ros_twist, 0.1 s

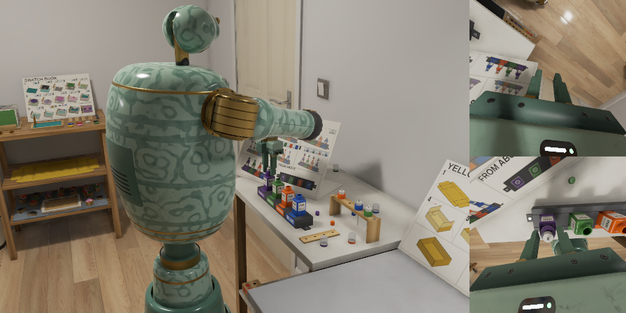R 435 82 106, -1 -2 -100, -7 -100 2, 35. L 420 379 177, 0 -1 -100, -14 99 -1, 24. Base. Camera -541 -1064 691, 55 77 -33, 81 -59 -3

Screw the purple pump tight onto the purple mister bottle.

right_twist: {linear: {x: 0.003, y: 0.002, z: -0.006}, angular: {x: 0.02, y: 0.02, z: 1.91}}
right_gripper: {position: 0.035}
left_twist: {linear: {x: 0.000, y: 0.000, z: 0.000}, angular: {x: 0.00, y: 0.00, z: 0.00}}
left_gripper: {position: 0.024}
cmd_vel: {linear: {x: 0.000, y: 0.000}, angular: {z: 0.00}}
